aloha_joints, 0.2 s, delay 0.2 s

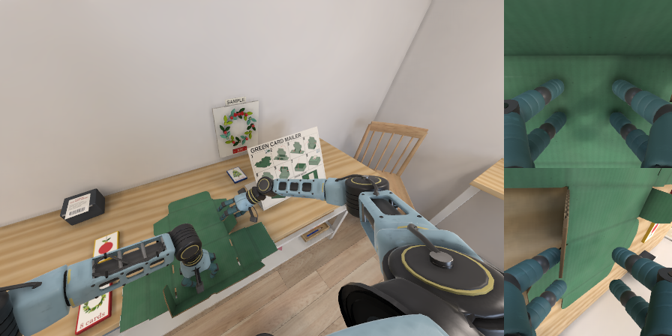R joints 58 50 -86 80 124 -33 -97, 548 -142 864, 29 71 -64, -19 70 69, 46, tips 19 -32 131, 19 30 131, -19 30 131, -19 -30 131. L joints 71 17 -105 92 70 -72 -12, 392 13 817, -1 0 -100, 5 100 0, 45, tips 18 30 131, 19 -30 131, -19 -30 131, -19 31 131. Torso joints 751. Base. Camera 126 -41 1461, 68 -36 -64, -47 -88 0
[1.236, 0.301, -1.825, 1.613, 1.229, -1.250, -0.209, 0.40, 0.018, 0.030, 0.131, 0.019, -0.030, 0.131, -0.019, -0.030, 0.131, -0.019, 0.031, 0.131, 1.007, 0.867, -1.496, 1.399, 2.168, -0.581, -1.695, 0.42, 0.019, -0.032, 0.131, 0.019, 0.030, 0.131, -0.019, 0.030, 0.131, -0.019, -0.030, 0.131, 0.751, 0.000, 0.000, 0.000]

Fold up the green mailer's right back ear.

[1.224, 0.297, -1.833, 1.595, 1.221, -1.236, -0.215, 0.42, 0.019, 0.031, 0.131, 0.019, -0.032, 0.132, -0.019, -0.032, 0.132, -0.019, 0.030, 0.131, 1.375, 0.702, -1.897, 1.516, 1.641, -0.488, -0.920, 0.39, 0.019, -0.030, 0.131, 0.019, 0.031, 0.131, -0.019, 0.030, 0.131, -0.019, -0.031, 0.131, 0.750, 0.000, 0.000, 0.000]
